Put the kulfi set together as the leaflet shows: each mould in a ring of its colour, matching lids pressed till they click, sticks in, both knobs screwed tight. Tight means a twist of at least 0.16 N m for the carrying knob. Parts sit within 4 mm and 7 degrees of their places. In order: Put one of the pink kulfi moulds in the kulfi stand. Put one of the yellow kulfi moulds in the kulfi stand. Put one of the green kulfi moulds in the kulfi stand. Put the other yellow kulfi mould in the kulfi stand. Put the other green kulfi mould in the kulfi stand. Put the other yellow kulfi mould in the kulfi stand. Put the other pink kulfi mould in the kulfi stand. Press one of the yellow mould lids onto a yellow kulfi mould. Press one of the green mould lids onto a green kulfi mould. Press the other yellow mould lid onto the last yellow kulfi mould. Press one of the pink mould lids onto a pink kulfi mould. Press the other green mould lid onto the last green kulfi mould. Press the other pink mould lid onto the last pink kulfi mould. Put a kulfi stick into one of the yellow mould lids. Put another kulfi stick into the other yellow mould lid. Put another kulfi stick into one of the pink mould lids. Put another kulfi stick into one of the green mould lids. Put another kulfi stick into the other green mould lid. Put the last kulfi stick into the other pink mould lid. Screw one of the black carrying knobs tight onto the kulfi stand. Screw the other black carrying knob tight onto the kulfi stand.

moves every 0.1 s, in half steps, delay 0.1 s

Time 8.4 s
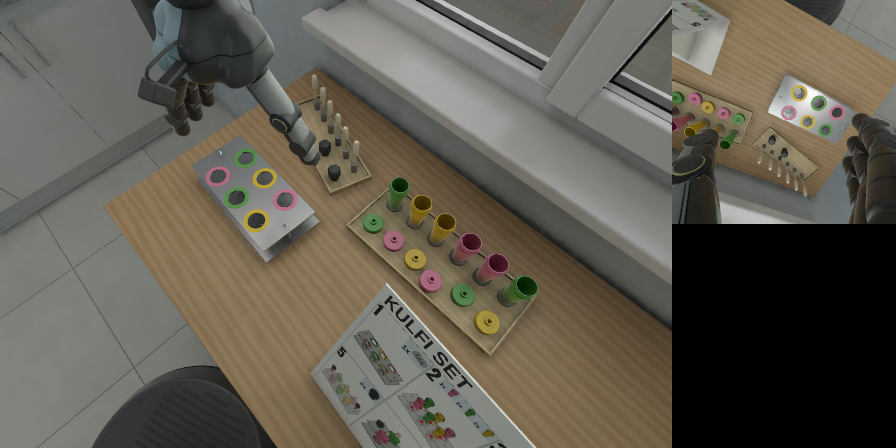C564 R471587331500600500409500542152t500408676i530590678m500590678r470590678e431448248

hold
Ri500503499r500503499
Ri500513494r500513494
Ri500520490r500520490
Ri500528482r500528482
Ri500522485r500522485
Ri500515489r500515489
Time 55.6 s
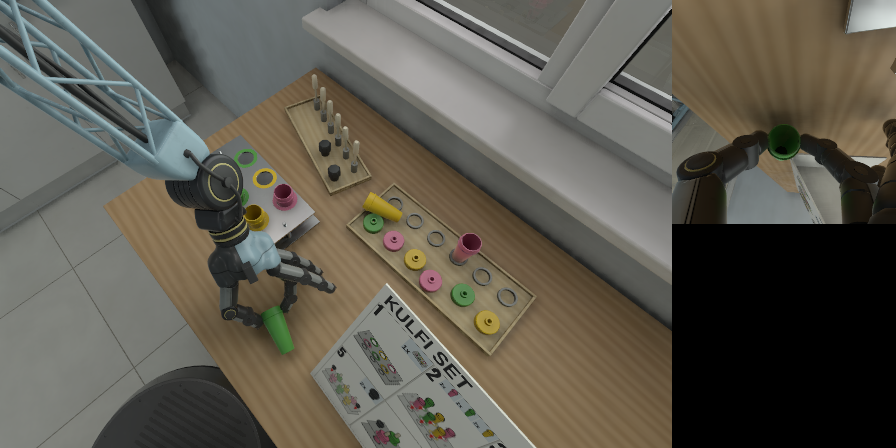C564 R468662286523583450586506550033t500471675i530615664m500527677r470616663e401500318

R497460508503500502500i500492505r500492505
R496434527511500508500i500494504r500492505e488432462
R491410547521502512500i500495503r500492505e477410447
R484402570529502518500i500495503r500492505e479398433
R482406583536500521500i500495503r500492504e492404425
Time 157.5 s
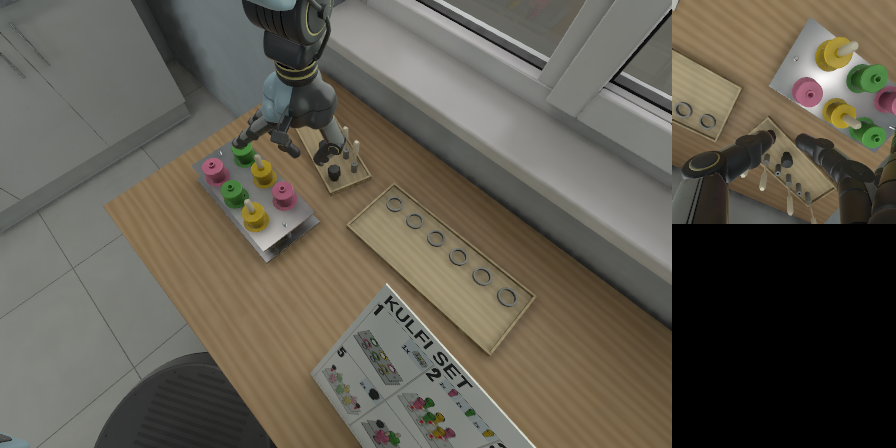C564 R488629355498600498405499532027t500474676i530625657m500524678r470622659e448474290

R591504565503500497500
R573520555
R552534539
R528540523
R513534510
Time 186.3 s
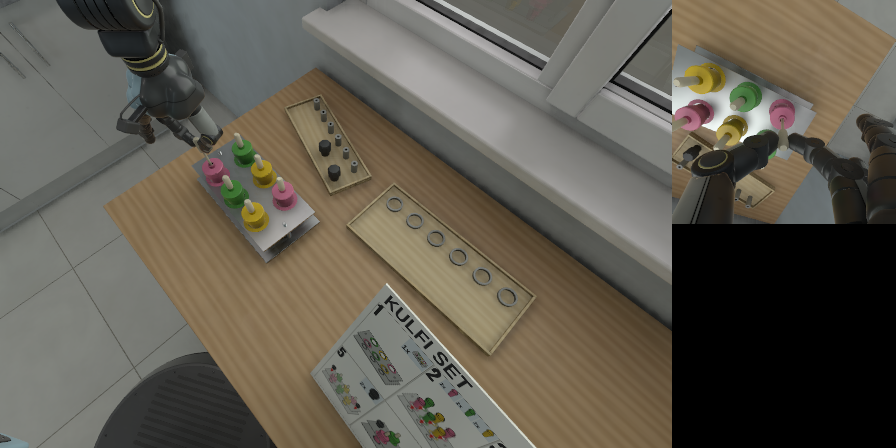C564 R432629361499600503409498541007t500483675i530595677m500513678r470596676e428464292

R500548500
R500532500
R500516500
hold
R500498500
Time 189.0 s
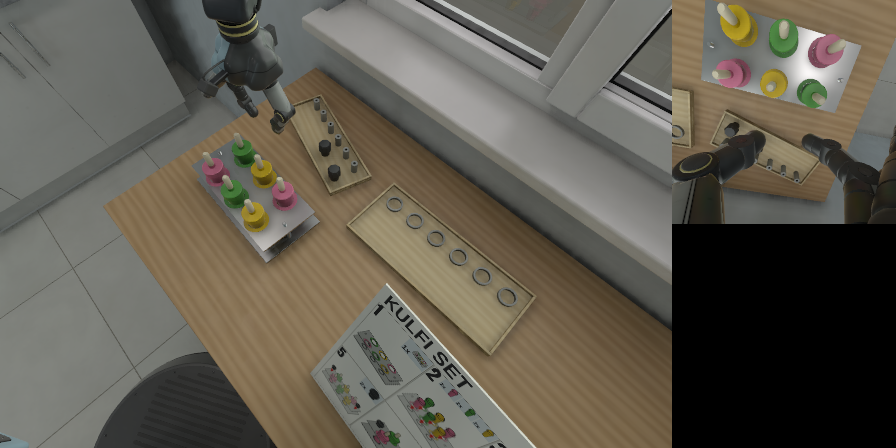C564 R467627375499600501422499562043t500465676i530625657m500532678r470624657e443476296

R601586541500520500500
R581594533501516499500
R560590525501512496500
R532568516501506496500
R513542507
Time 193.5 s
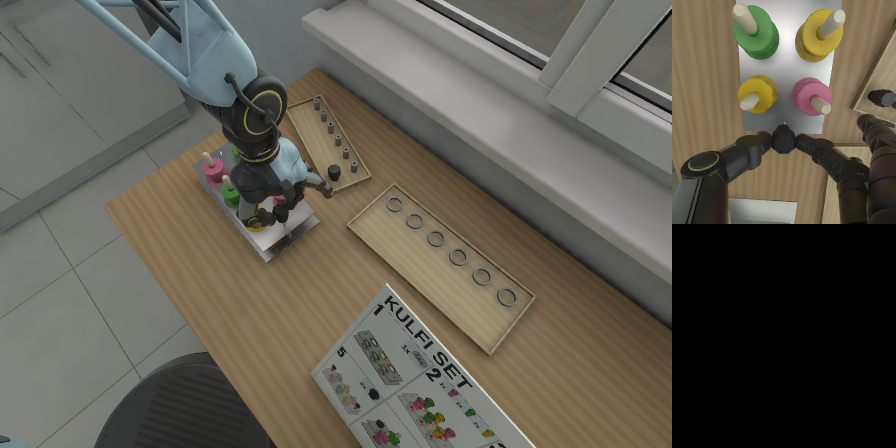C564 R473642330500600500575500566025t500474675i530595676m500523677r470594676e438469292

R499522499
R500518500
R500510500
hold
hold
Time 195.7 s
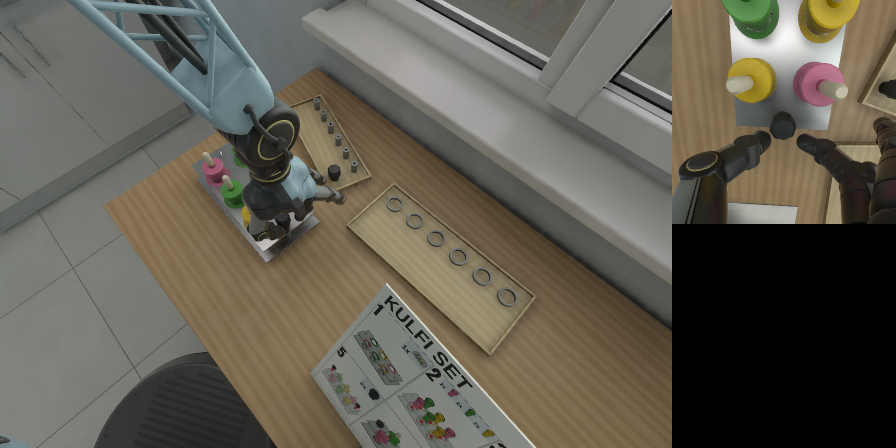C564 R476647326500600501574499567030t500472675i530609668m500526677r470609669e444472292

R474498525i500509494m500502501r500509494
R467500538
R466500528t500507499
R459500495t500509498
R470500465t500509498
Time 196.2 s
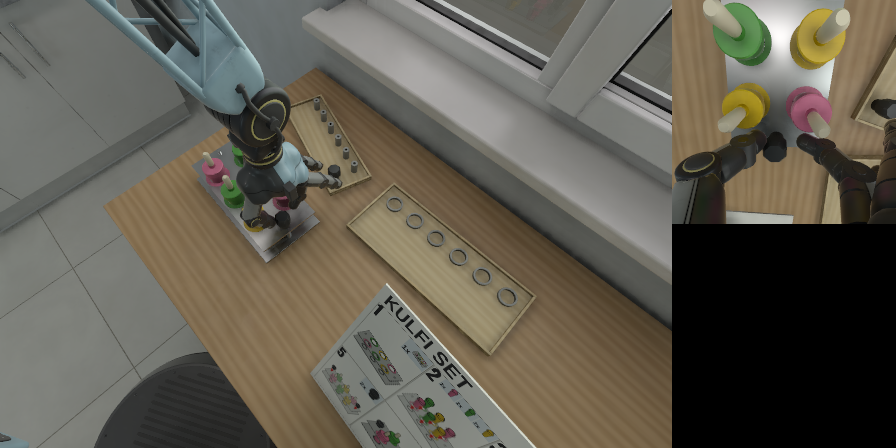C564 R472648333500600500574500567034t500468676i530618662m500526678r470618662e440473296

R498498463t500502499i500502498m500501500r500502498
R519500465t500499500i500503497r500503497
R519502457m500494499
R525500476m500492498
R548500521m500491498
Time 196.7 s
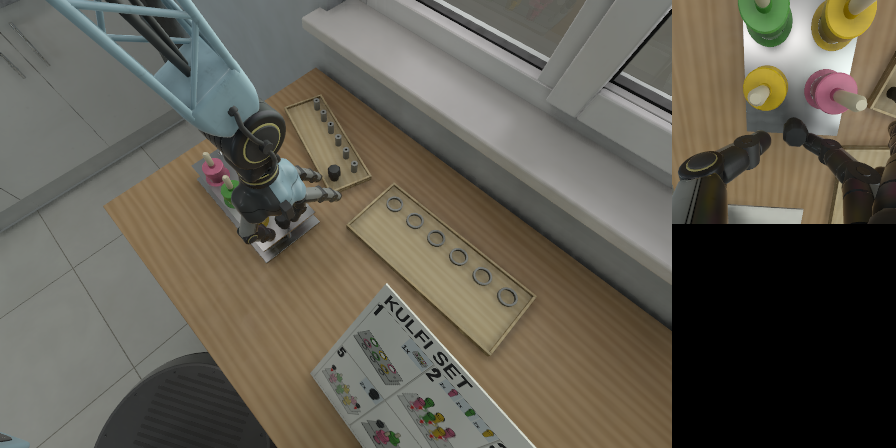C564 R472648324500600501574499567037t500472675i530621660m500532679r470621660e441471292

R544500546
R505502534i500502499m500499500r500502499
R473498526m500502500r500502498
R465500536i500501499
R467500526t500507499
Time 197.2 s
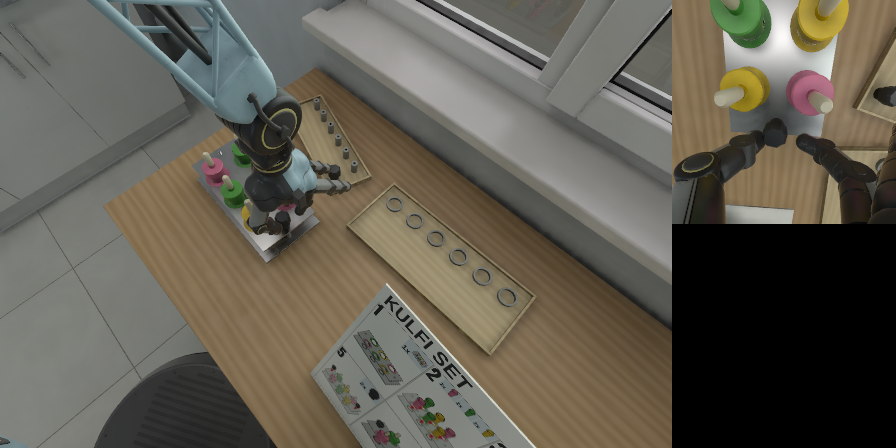C564 R475648330500600500574500567037t500465677i530624658m500526678r470623658e443473294

R459500495t500509499i500501499r500505496
R470500465t500509499i500505496r500505496
R498498463t500503500i500505496
R519500465t500499500m500499500r500503497
R518502458m500494499r500501499
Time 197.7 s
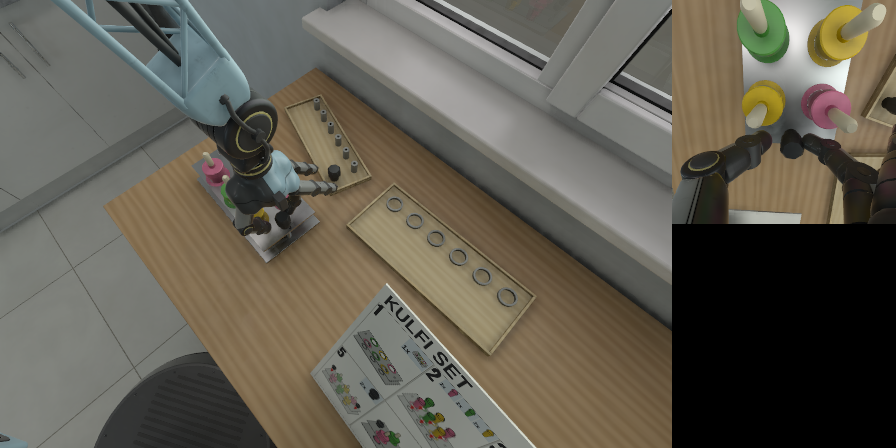C564 R470647328501600501574499567036t500473676i530624657m500532679r470623658e439471294

R525500476m500492499
R548500521m500491499
R544502546
R505502534i500502498m500499500
R474498525m500502500
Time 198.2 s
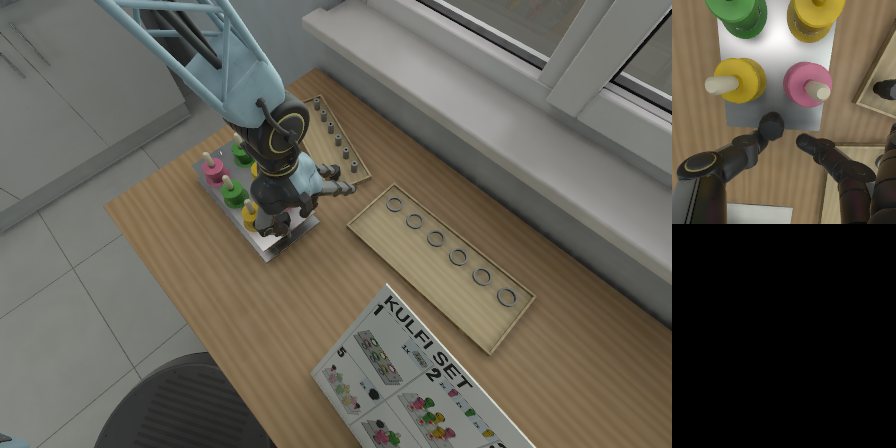C564 R479648329500600500574501567034t500467677i530623659m500525678r470624658e444473293

R465500536t500505499
R467500526t500507498
R459500495t500509498
R470498465t500509498
R498498463t500503500i500503497
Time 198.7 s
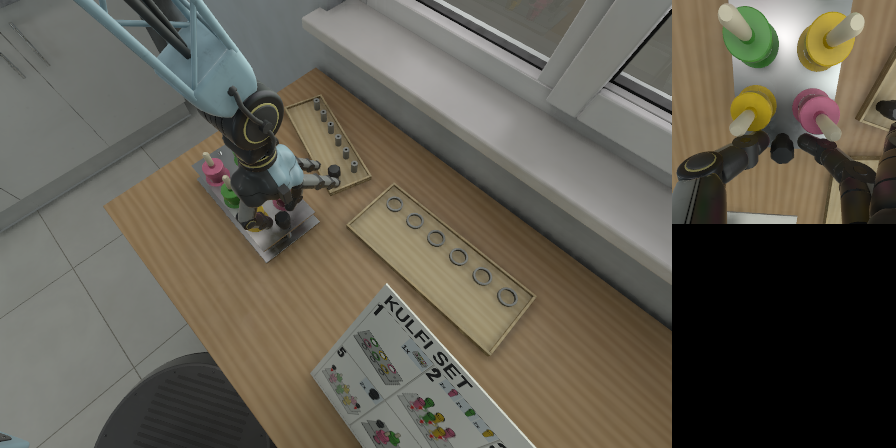C564 R469648331500600500574500567033t500471676i530622659m500527678r470624658e439473296

R519500465t500499501r500501499
R518502458t500498501m500494499
R523500478m500492498
R548500521m500491498
R546500545t500499500
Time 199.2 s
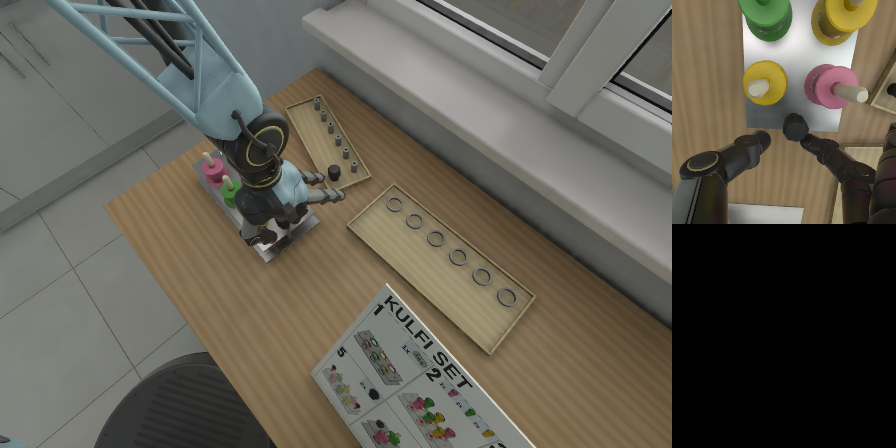C564 R474647324500600501574499567033t500472676i530622659m500528678r470625657e442471291

R506502533m500500501
R473498526
R465500536t500504499m500502501
R466500528t500507498m500501500
R459500495t500509498
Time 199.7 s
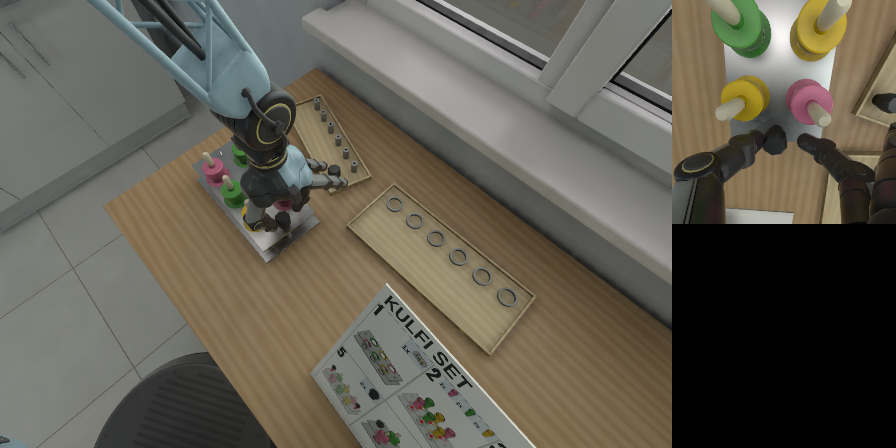C564 R474648333500600500574500567039t500465677i530622659m500526678r470625657e441474295

R470498465t500508498
R498498463t500503500
R519500465t500499500
R518502458m500494499
R525500476m500493498
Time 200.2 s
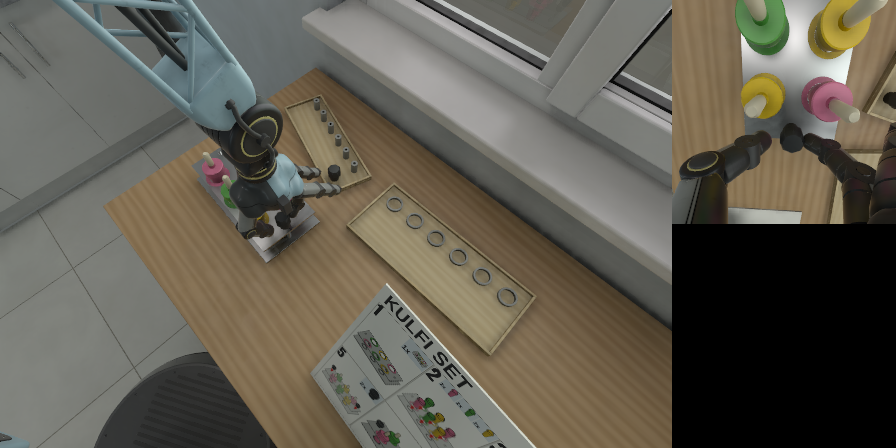C564 R472648326500600501574499567037t500472675i530622659m500533679r470625657e440471293

R548500521m500491498
R544502546
R505502534m500499500
R474498525t500502500m500501500
R465500536t500505500
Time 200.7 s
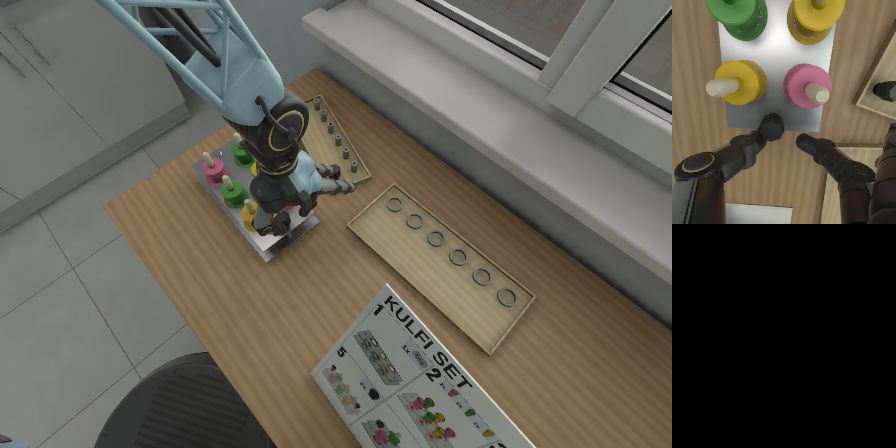C564 R478648329500600500574501567035t500467676i530622659m500525678r470625657e444473293

R467500526t500507499m500502500
R458500494t500509498
R470498465t500509498
R499498465t500503499
R520500466t500499500
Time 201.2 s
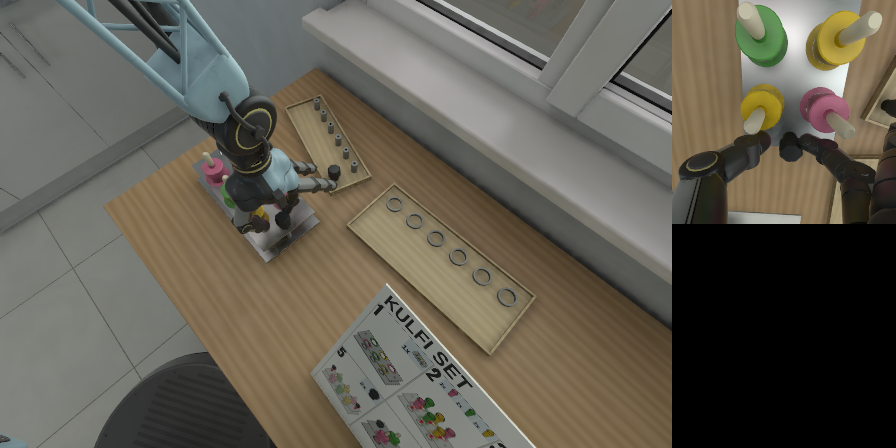C564 R469647329501600501574499567035t500473675i530622659m500531679r470625657e438472295

R518502458m500494499
R506500472m500493499
R503500509m500491499
R504500533m500490498
R502500534
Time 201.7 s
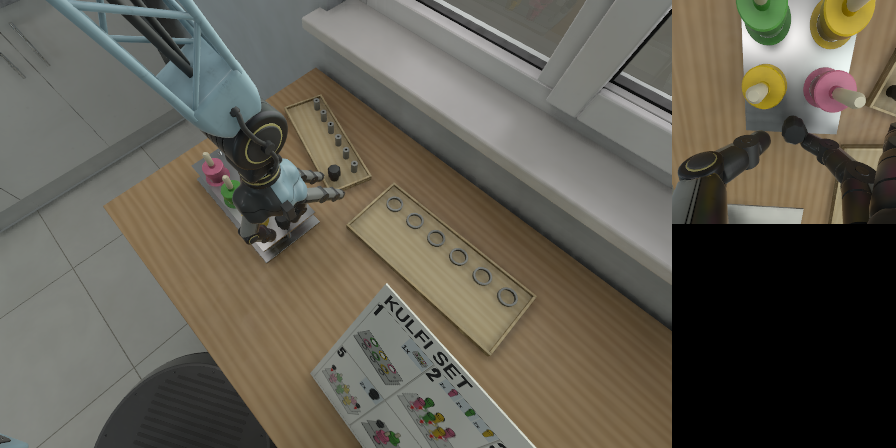C564 R473648326500600501575499567034t500471675i530622659m500529679r470625657e442471292

R501500521m500494498
R500500508m500496499
Rm500500501
Rm500503501
Rm500504501
R506500503
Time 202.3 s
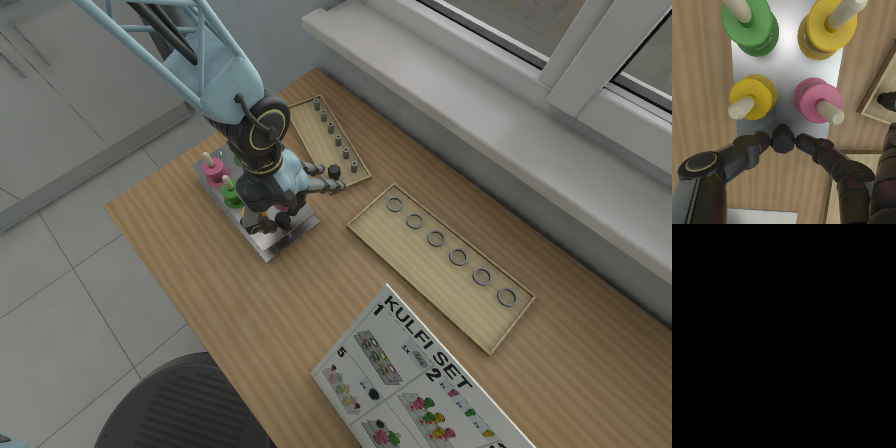C564 R473648330500600500575500567030t500471676i530622659m500524678r470625657e441472294

R517502506
R515502513
R501502527500502500500t500502500
R480502519t500506499
R461502494t500508499
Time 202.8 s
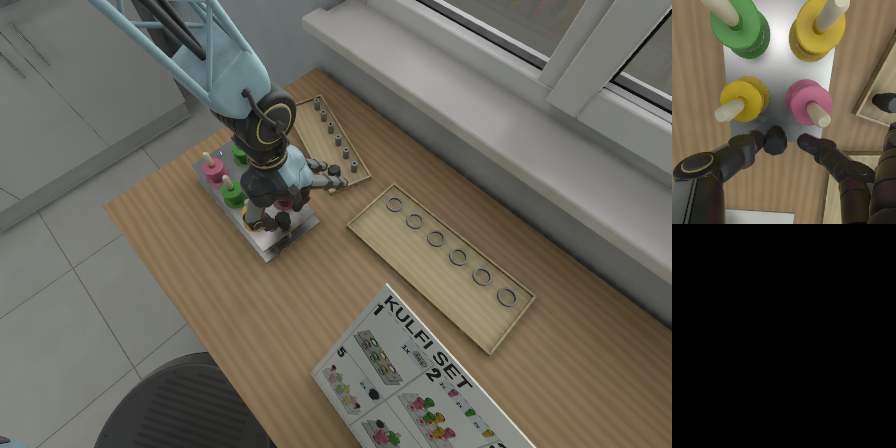C564 R474648333500600500575500566039t500465677i530622659m500527678r470625657e441474295

R468502467t500508499
R499498462t500502500
R519500465
R518502458499500501500t500499500m500494499
R523500478m500492498
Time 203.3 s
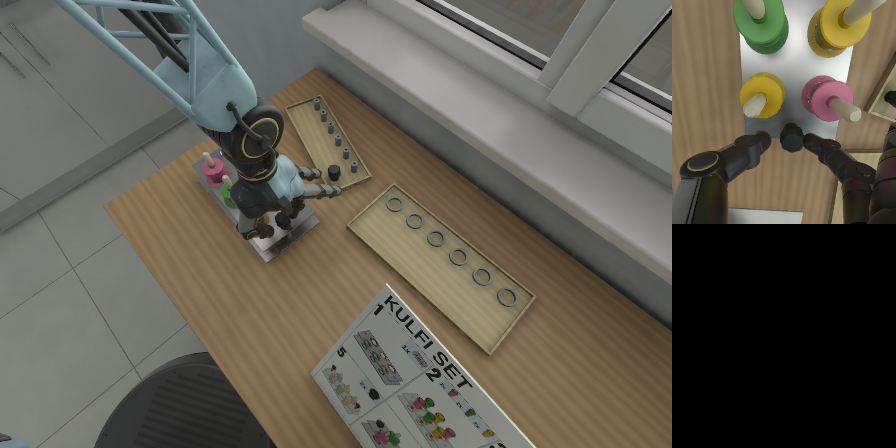C564 R472648326500600501575499566037t500472676i530622659m500533679r470625657e441472293

R548500521t500499500m500491498
R546502545t500499500
R508502534m500499500
R474498525m500502500
R465500536t500504499
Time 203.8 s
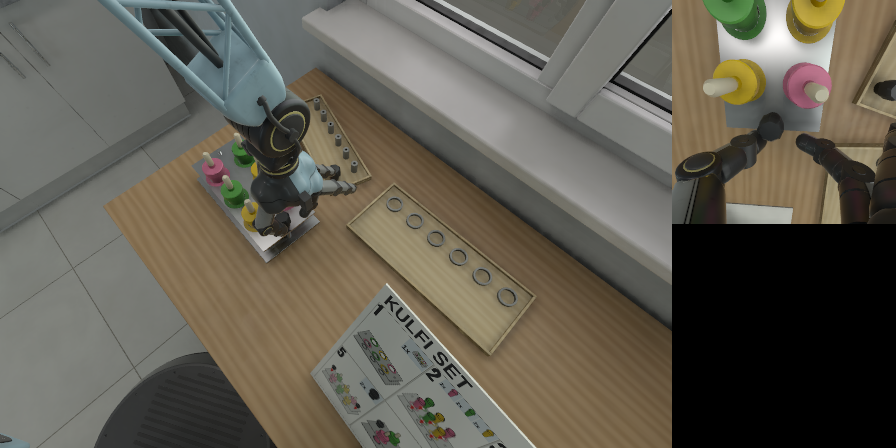C564 R478648329499600500575501567035t500466677i530622659m500525678r470625657e444474293

R466500528t500507498
R458500494t500509498
R470498465t500509498
R498498463t500503500
R519500465t500499500m500498500
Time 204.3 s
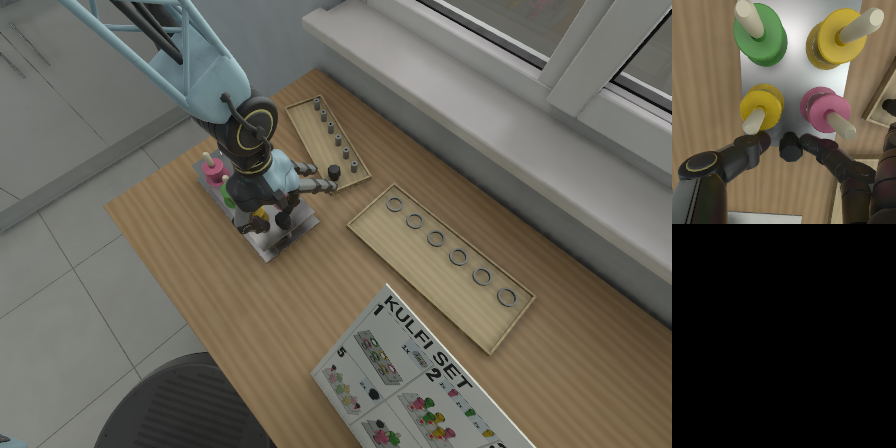C564 R469648330500600500575500566034t500472675i530622659m500529678r470625657e439472295

R518502458m500494499
R523500478m500492499
R548500521m500491498
R546500545
R508500534m500499500
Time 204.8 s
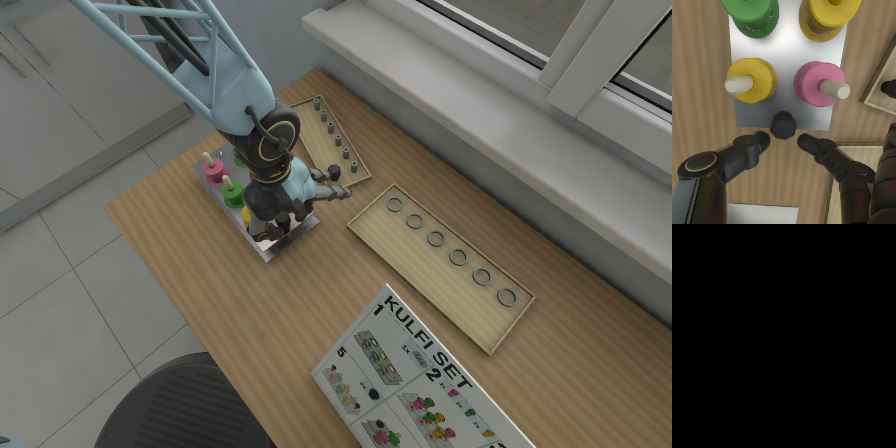C564 R478648327500600500575500566032t500471675i530622659m500526678r470625657e444473292

R473498526t500502500m500501501
R465500536m500502501
R466500528t500507499
R458500494t500509499
R470500465t500509499
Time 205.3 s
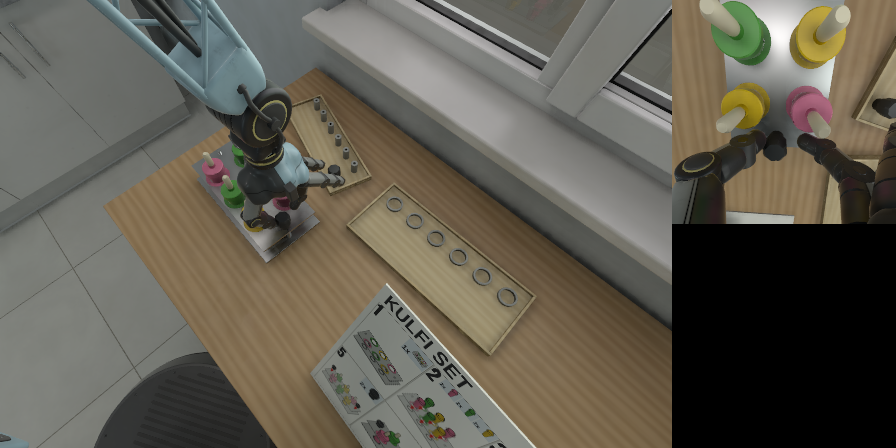C564 R473648333500600500575500567037t500466677i530622659m500526678r470625657e440474296

R498498463t500503500
R519500465t500499500
R518502458m500494498
R525500476m500492498
R548500521m500491498
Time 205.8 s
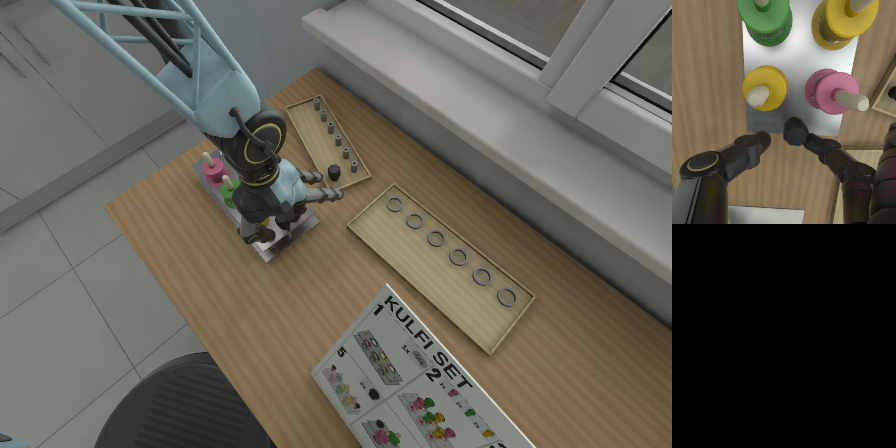C564 R472648324500600500575500566038t500472676i530622659m500533679r470625657e442471292

R546500545
R505500534m500499500
R473498524m500502500
R465500536t500505499
R467500526t500507498
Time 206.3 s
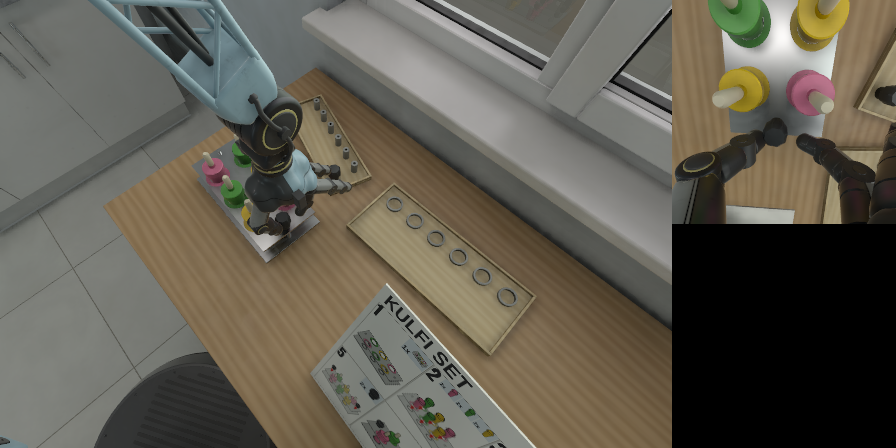C564 R476648329500600500575501567036t500466677i530622659m500525678r470625657e443474294

R459500495t500509498
R470500465t500508498
R498498463t500502499
R519500465t500499500m500498500
R518502458m500494499
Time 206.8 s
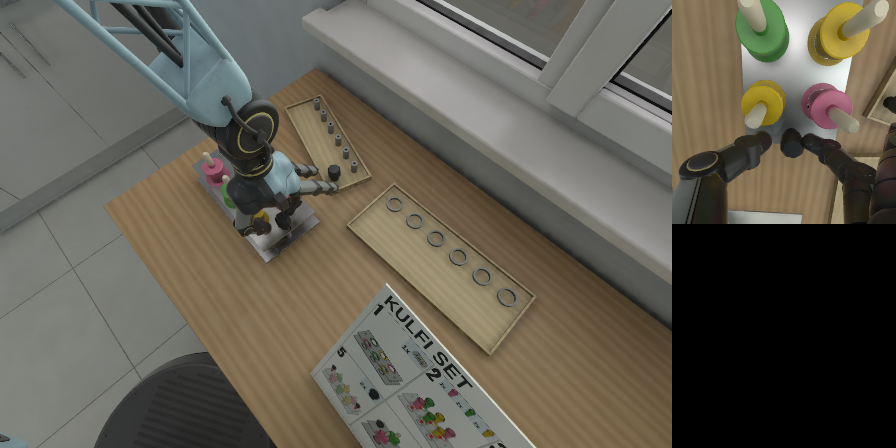C564 R470648328500600500575499567036t500473675i530622659m500533679r470625657e439472295

R523500478t500498501m500492499
R548500521m500491499
R544500543
R506500533m500499500
R471498525m500502500
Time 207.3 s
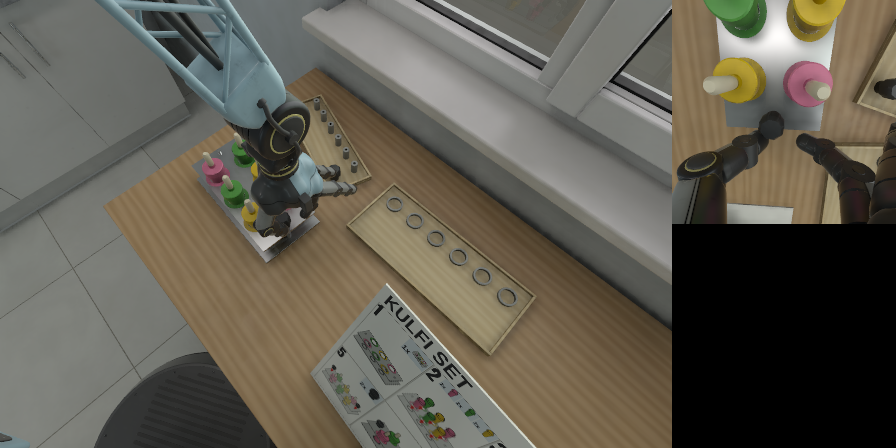C564 R479648329499600499575501566034t500468677i530623659m500525678r470625657e444474293

R465500536t500504499
R467500526t500506499
R462500495t500509498
R472498468t500508498
R499498465t500502499
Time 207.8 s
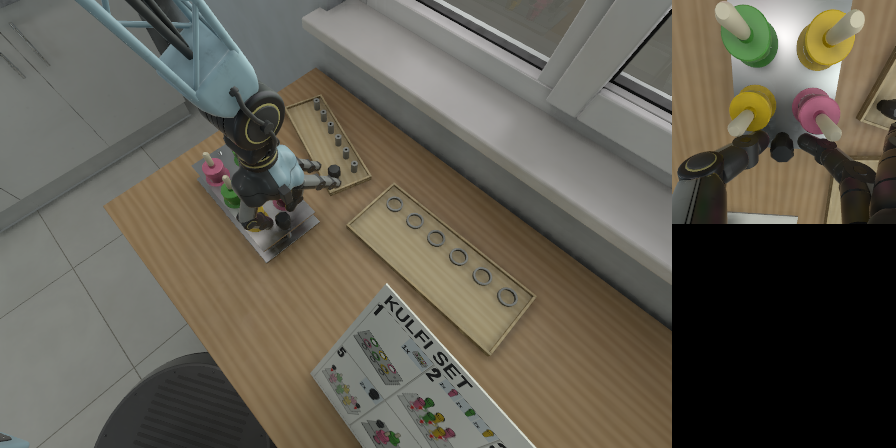C564 R470648331500600500575500566033t500471676i530623659m500527678r470625657e439473296

R519500465t500499500
R518502458m500495499
R523500478m500494499
R543500519m500492498
R540500542m500495499
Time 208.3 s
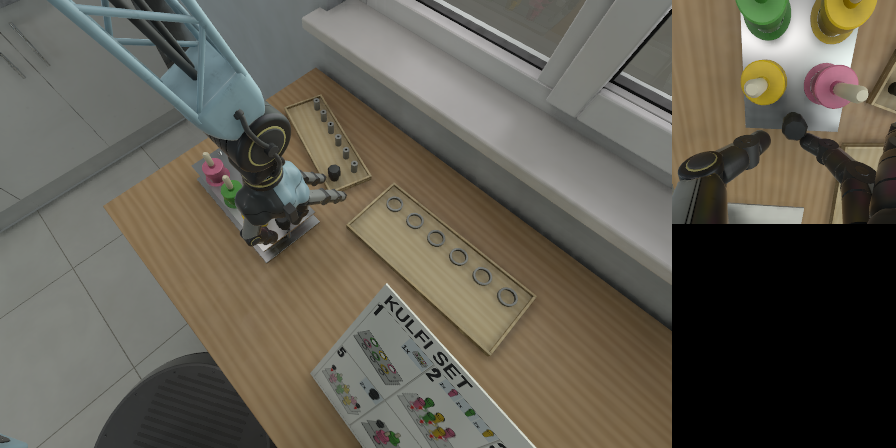C564 R475648324500600500575500566033t500471675i530623659m500528678r470625657e443472292

R502500531m500499500
R473498524m500501501
R467500535
R475500532501496499500t500505499m500501500
R487500504500486500500t500507499
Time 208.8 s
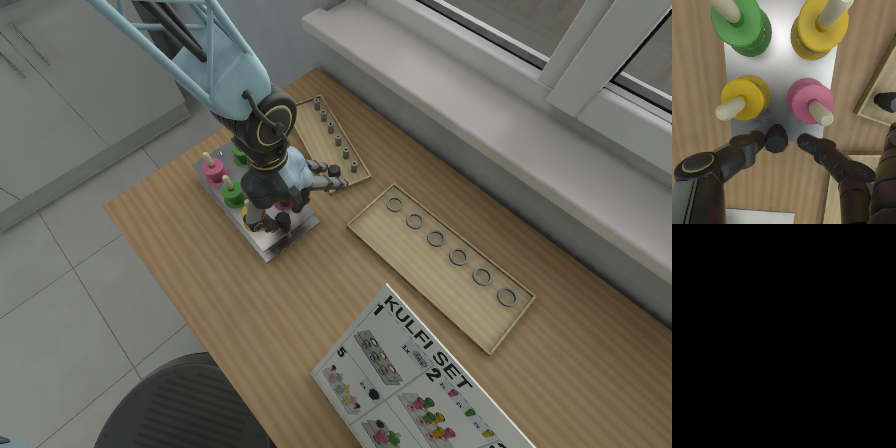C564 R474648332500600500574500567038t500465677i530623659m500527678r470625657e441474295

R497500483500476500500t500509499
R502500479500468500500t500508499
R502500487500472500500t500506499
R501500496
Rt500503499
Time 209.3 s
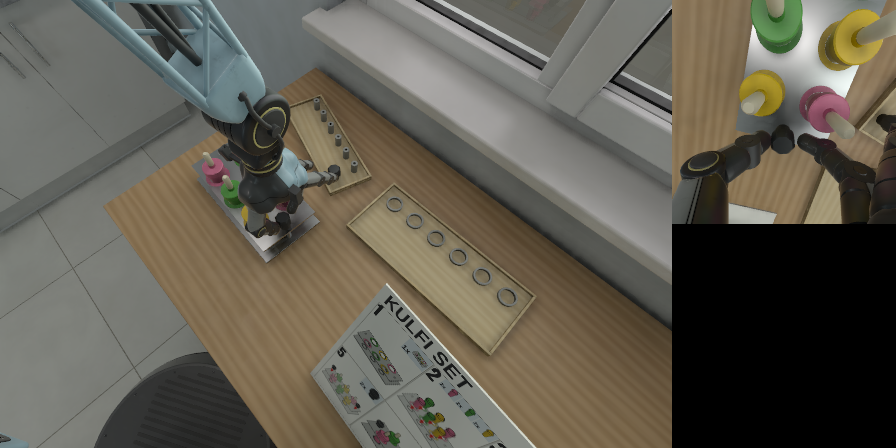C564 R473648330500600500558500581031t500473676i530623659m500527678r470625657e443473293

hold
Rt500502499
R503502500t500501500i500502498m500497500
R503504500501498499500m500495500
R503504500t500501500
Rt500501500m500495500
R501502499500506500500m500495500
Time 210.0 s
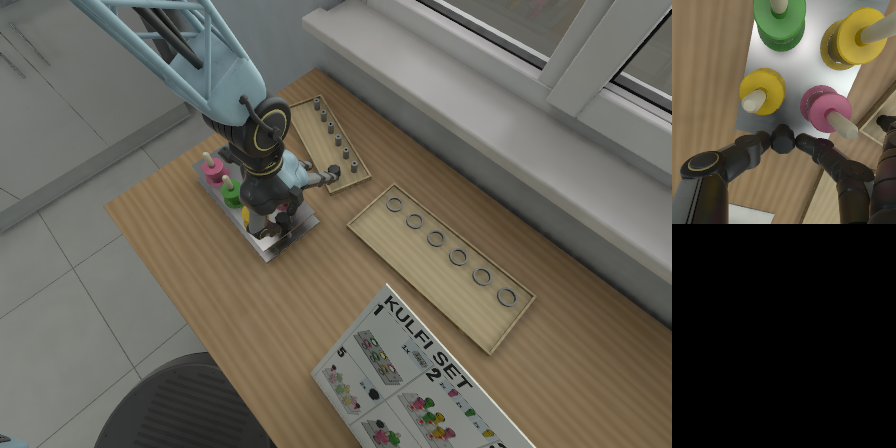C564 R473649329500600500558500582028t500472676i530622660m500523678r470625657e443473293

R501502499500516500500t500505499m500494498r500499501
R500500500500522500500t500513496i500499500m500483493r500494505
R499500501501524501500t500521492i500495504m500472487r500493506
R500500500501524501500t500522491i500493506m500470486r500493506
R501500501500526500500t500522491i500494505m500470486r500492506
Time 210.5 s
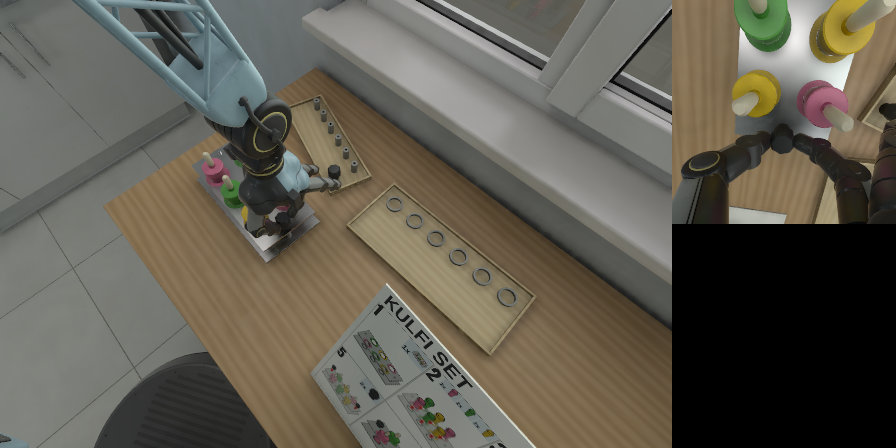C564 R473649329500600500568500573023t500474676i530618663m500520678r470621660e443473294

R500498503500526500500i500495503r500492506
R500498503500524500500i500495503r500492506
R500498503500524500500r500492505
R500498503500526500500i500501499r500492505
R500498503500522500500r500493504
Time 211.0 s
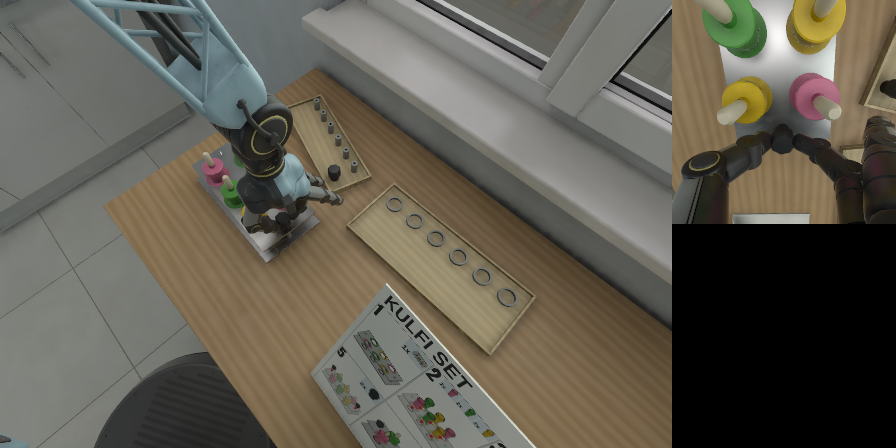C564 R473649329500600500583500556022t500474675i530604673m500520677r470610669e441474296

Rt500521492r500492504
hold
Rr500494503
Rr500494503
Rt500511496i500503498m500485494r500498501
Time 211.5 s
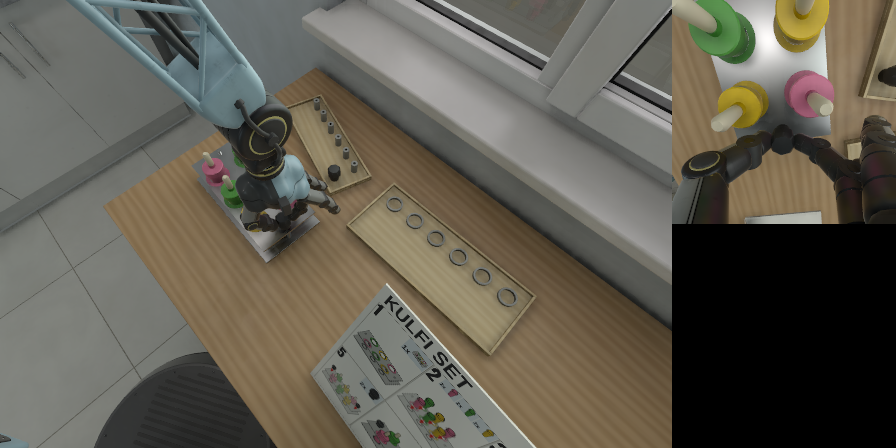C564 R473649329500600500587500549022t500474675i530602674m500520677r470599674e440474296

R501496501t500501500i500501500m500499500r500503499
Rt500499500m500501500r500504498
hold
Rt500500499m500501500
Rt500500499m500501500r500502499
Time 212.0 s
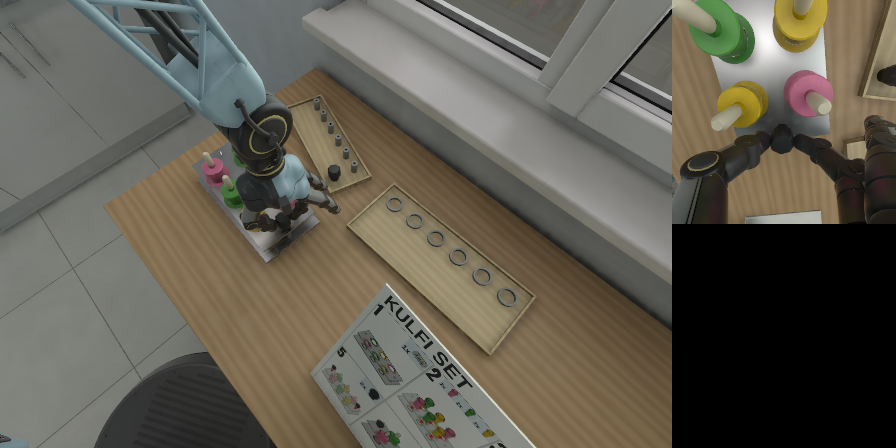C564 R473649329500600500587500548026t500472676i530603674m500521678r470600674e440473296

R499492501t500496500i500505497m500506500r500506497
R500480500t500491500i500513491m500510500r500515491
R500458500t500490500i500515489m500510500r500516489
R501432501t500495500i500510493r500514490
R507422513500496500500t500499500r500511491
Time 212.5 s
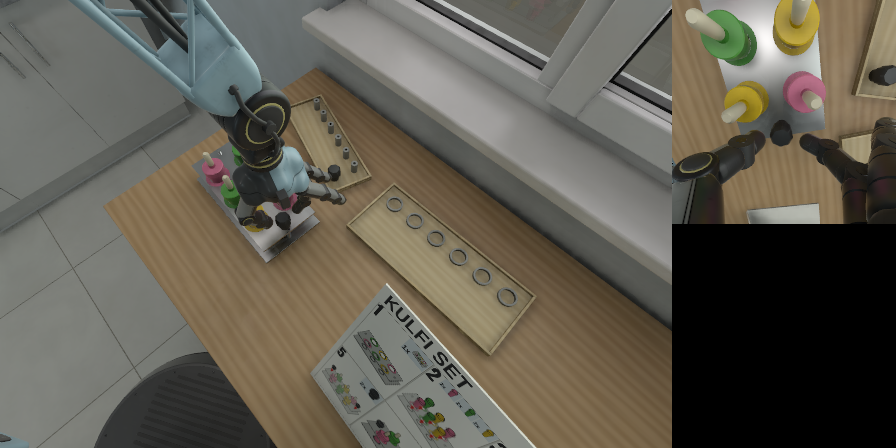C564 R473644330500600500588500548041t500465676i530612668m500529678r470612667e437470294

R519428529500490500500t500502500i500505496r500508494
R534450550499484501500i500507494r500505496
R548474570499476501500i500507493r500503498
R555500586500472500500i500506495
R562520593500470500500
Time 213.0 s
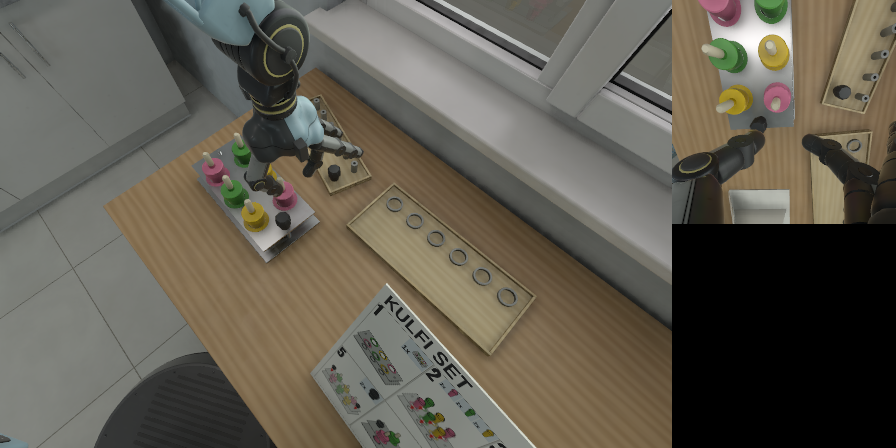C564 R481629342500600500580500560044t500465676i530622659m500532678r470625657e434465290

R561542592500470500500r500501499
R558566589501472499500
R550582574501476499500
R539586557501482499500
R523572536503488497500
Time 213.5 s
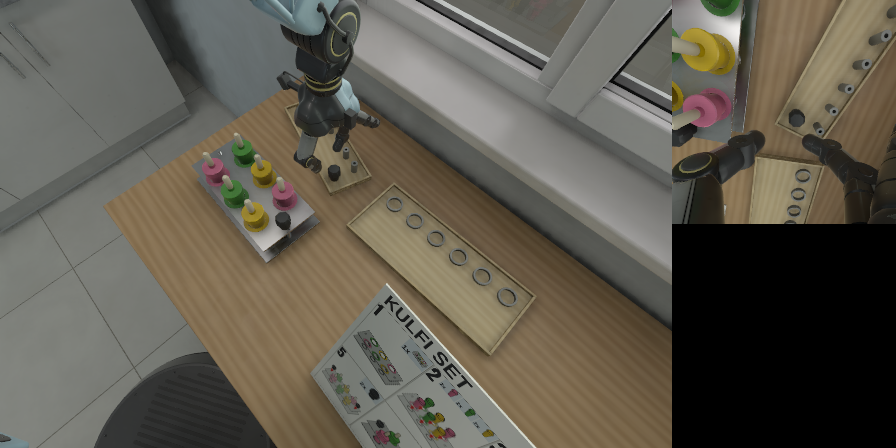C564 R496644364499600499562501578044t500465676i530624658m500533678r470623658e446486303

R511550517503494497500
R503526506
R500510500
hold
hold
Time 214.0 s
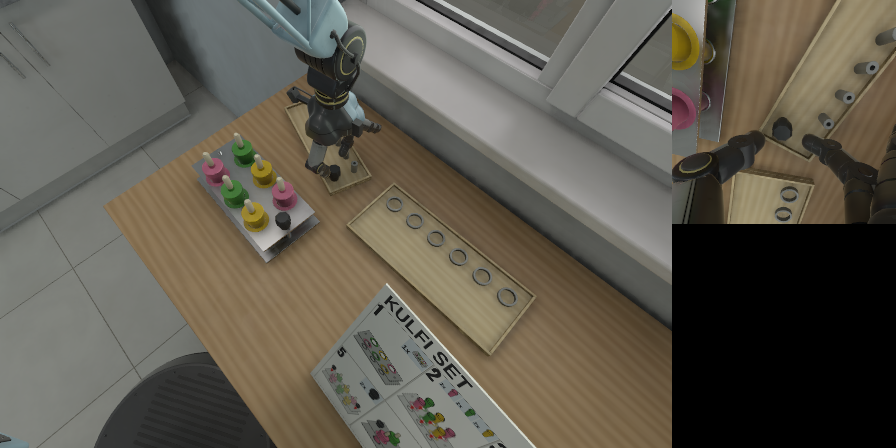C564 R498653368500600500559500580044t500465676i530624658m500533678r470623658e450496308

R500500500
R500510500t500503500m500497500
R500526497t500505500m500495500
R500536497
R500538500t500505500m500495500
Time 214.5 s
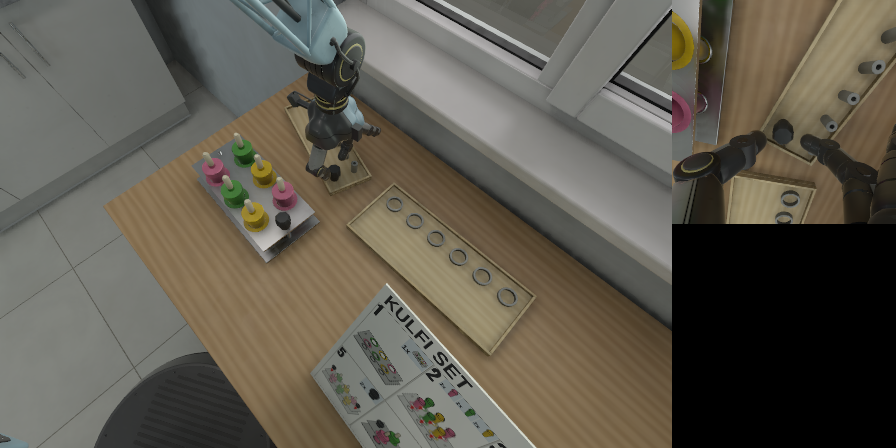C564 R498657367500600500559500580038t500468676i530624658m500529678r470623658e451498309

R501526501t500505500m500495500
R500512500t500505500
R500502500t500505500m500495500
Rt500499500m500495500
Rt500501499m500497499r500501499
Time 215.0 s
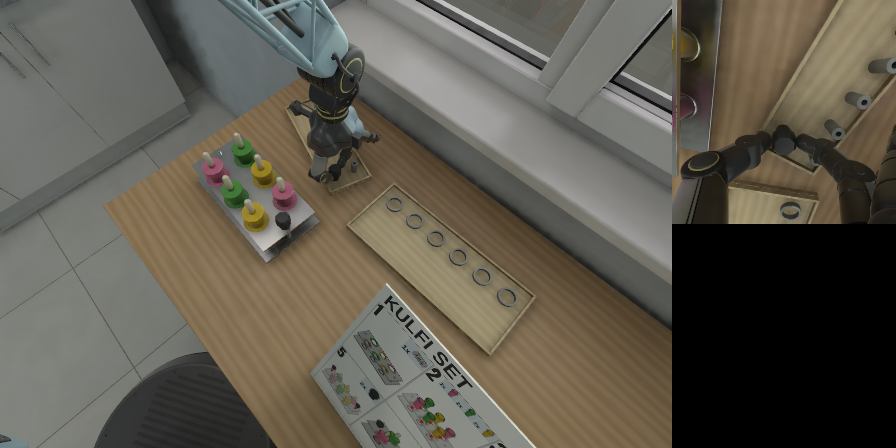C564 R498661367500600500559500580028t500473676i530624658m500524678r470623658e452502310

Rt500505498i500498502m500492497r500499501
R499492499t500510497i500494505m500488495r500494505
R499476499t500510497i500490508m500487495r500491507
R492452500t500510497i500491507r500491507
R477426502500502500500i500492506r500492506
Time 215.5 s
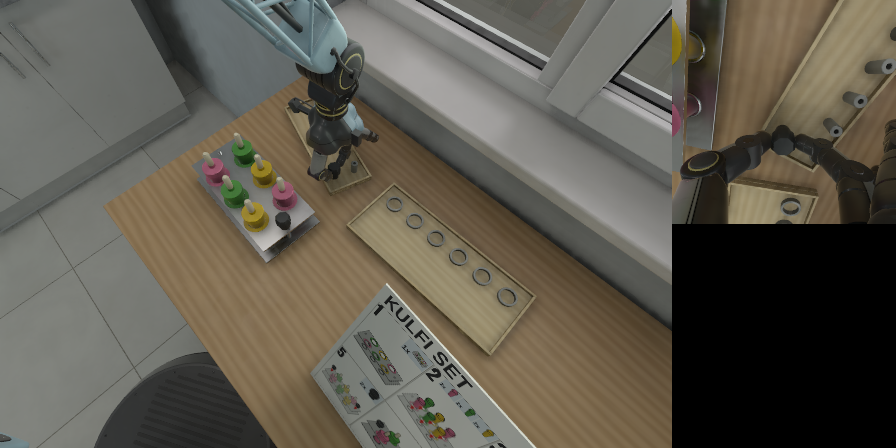C564 R498658367500600500559500580025t500474675i530617664m500522677r470616664e452500310

R453406506500504500500i500492505r500492505
R426396510500506500500i500492505r500492505
R404396512499508501500i500492505r500493504
R388398513499510501500i500492505r500492504
R379408516499512501500
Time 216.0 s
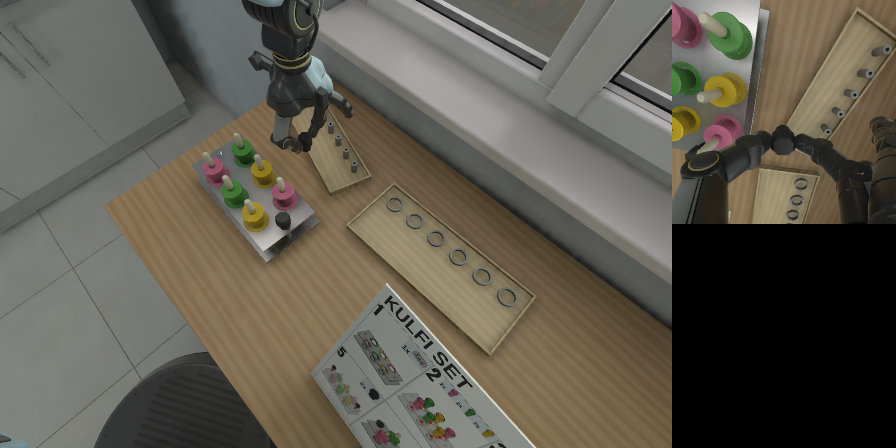C564 R481633369500600501564499577025t500474675i530605671m500522677r470605671e438481305

R378424518499512501500i500495502r500493503
R378452518499510501500r500493503
R379482516499510501500
R384512515499510501500i500496502
R392540515499510501500
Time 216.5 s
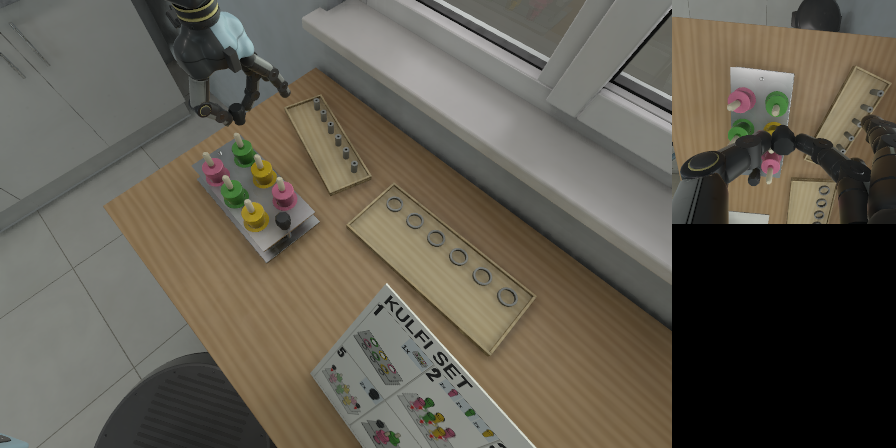C564 R449620374500600501571499570025t500474675i530599674m500522677r470595676e415466301

R413564514499508501500
R440580507499504501500
R467574504
R486554503
R496528501
